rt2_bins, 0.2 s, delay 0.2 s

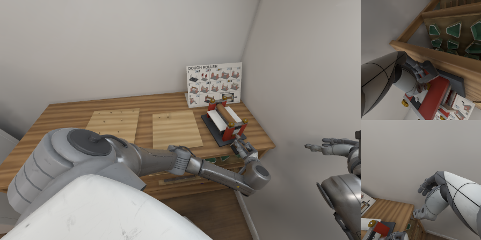R 587 -188 307, 50 50 -70, 70 -71 -1, 50, tips 13 18 134, 25 84 135, 6 84 136, -11 84 132. L 642 30 62, 57 82 -3, -68 49 55, 15, tips 16 -34 134, 26 -64 135, 7 -66 135, -11 -47 61. Base. Head 36 47. Camera 120 45 688, 55 40 -73, 59 -81 0

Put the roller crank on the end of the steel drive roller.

0 128 128 128 128 128 128 133 128 128 128 128 128 128 128 128 128 128 128 128 129 127 128 128 128 128 216 127 144 133 130 118 131 129 121 131 128 128 128 128 128 128 128 128
